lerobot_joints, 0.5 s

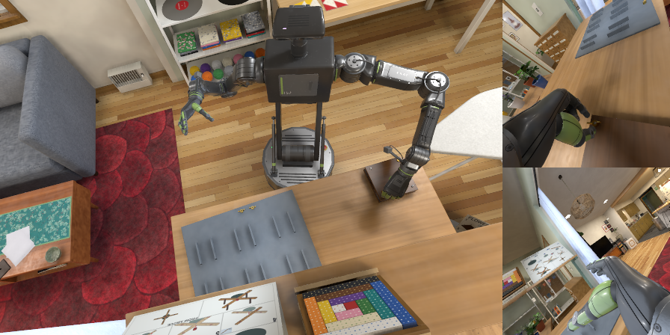R joints -24 26 72 142 86 -49 57, 316 -398 1211, 79 61 -8, 60 -73 32, 96, tips 15 -12 123, 21 106 124, 4 106 125, -13 107 122, -28 104 102. L joints 77 78 -88 96 97 -44 -19, 484 384 932, 0 0 -100, -85 53 0, 10, tips 15 -29 125, 16 -65 126, 6 -44 74, -10 -40 66, -21 -39 59. Torso joints 444. Base. Camera 940 12 2226, -39 -16 -91, -8 99 -14
{"right_j1.pos": -24.0, "right_j2.pos": 26.3, "right_j3.pos": 72.0, "right_j4.pos": 142.4, "right_j5.pos": 86.2, "right_j6.pos": -48.8, "right_j7.pos": 57.0, "right_grip.pos": 100, "right_thumb_x.pos": 14.9, "right_thumb_y.pos": -12.0, "right_thumb_z.pos": 123.1, "right_index_x.pos": 21.1, "right_index_y.pos": 105.6, "right_index_z.pos": 124.2, "right_middle_x.pos": 3.9, "right_middle_y.pos": 106.3, "right_middle_z.pos": 125.3, "right_ring_x.pos": -12.5, "right_ring_y.pos": 106.7, "right_ring_z.pos": 121.6, "right_little_x.pos": -28.2, "right_little_y.pos": 104.4, "right_little_z.pos": 102.2, "left_j1.pos": 77.0, "left_j2.pos": 77.8, "left_j3.pos": -88.4, "left_j4.pos": 96.3, "left_j5.pos": 97.3, "left_j6.pos": -43.5, "left_j7.pos": -19.2, "left_grip.pos": 10, "left_thumb_x.pos": 15.3, "left_thumb_y.pos": -29.5, "left_thumb_z.pos": 124.6, "left_index_x.pos": 15.6, "left_index_y.pos": -64.6, "left_index_z.pos": 125.7, "left_middle_x.pos": 6.2, "left_middle_y.pos": -43.6, "left_middle_z.pos": 73.7, "left_ring_x.pos": -9.7, "left_ring_y.pos": -40.3, "left_ring_z.pos": 65.6, "left_little_x.pos": -21.2, "left_little_y.pos": -39.2, "left_little_z.pos": 59.0, "t1.pos": 444.0, "forward.pos": 0.0, "left.pos": 0.0, "turn_left.pos": 0.0}

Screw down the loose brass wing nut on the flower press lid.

{"right_j1.pos": -24.0, "right_j2.pos": 26.3, "right_j3.pos": 72.0, "right_j4.pos": 142.4, "right_j5.pos": 86.2, "right_j6.pos": -48.8, "right_j7.pos": 57.0, "right_grip.pos": 100, "right_thumb_x.pos": 14.9, "right_thumb_y.pos": -12.0, "right_thumb_z.pos": 123.1, "right_index_x.pos": 21.1, "right_index_y.pos": 105.6, "right_index_z.pos": 124.3, "right_middle_x.pos": 3.9, "right_middle_y.pos": 106.3, "right_middle_z.pos": 125.3, "right_ring_x.pos": -12.6, "right_ring_y.pos": 106.7, "right_ring_z.pos": 121.6, "right_little_x.pos": -28.2, "right_little_y.pos": 104.3, "right_little_z.pos": 102.2, "left_j1.pos": 76.0, "left_j2.pos": 77.4, "left_j3.pos": -88.3, "left_j4.pos": 110.3, "left_j5.pos": 53.3, "left_j6.pos": -54.0, "left_j7.pos": 53.3, "left_grip.pos": 10, "left_thumb_x.pos": 15.4, "left_thumb_y.pos": -29.4, "left_thumb_z.pos": 124.6, "left_index_x.pos": 15.4, "left_index_y.pos": -64.7, "left_index_z.pos": 125.6, "left_middle_x.pos": 6.1, "left_middle_y.pos": -43.7, "left_middle_z.pos": 73.4, "left_ring_x.pos": -9.8, "left_ring_y.pos": -40.3, "left_ring_z.pos": 66.0, "left_little_x.pos": -21.7, "left_little_y.pos": -39.2, "left_little_z.pos": 58.4, "t1.pos": 444.0, "forward.pos": -0.1, "left.pos": 0.1, "turn_left.pos": 0.0}
